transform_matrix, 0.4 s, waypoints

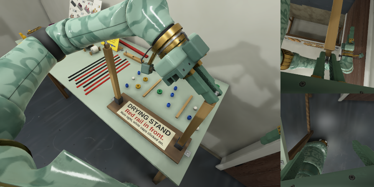R 434 -326 939, 0 1 -100, 0 -100 -1, 110. L 359 -36 1132, -22 -83 -52, 96 -27 1, 11. Base. Head 24 50. Camera 151 32 1328, 58 26 -77, 41 -91 0
right matrix: 1.000 0.004 -0.001 0.434 0.004 -1.000 0.005 -0.326 -0.001 -0.005 -1.000 0.939; gripper: 0.110
left matrix: 0.149 0.964 -0.222 0.359 0.494 -0.267 -0.827 -0.036 -0.857 0.013 -0.516 1.132; gripper: 0.011
base: 0.000 0.000 0.000
head: 0.425 0.877

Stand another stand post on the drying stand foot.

right matrix: 1.000 0.004 -0.002 0.435 0.004 -1.000 0.006 -0.327 -0.002 -0.006 -1.000 0.939
left matrix: 0.146 0.963 -0.225 0.360 0.504 -0.268 -0.821 -0.037 -0.851 0.007 -0.525 1.114; gripper: 0.000
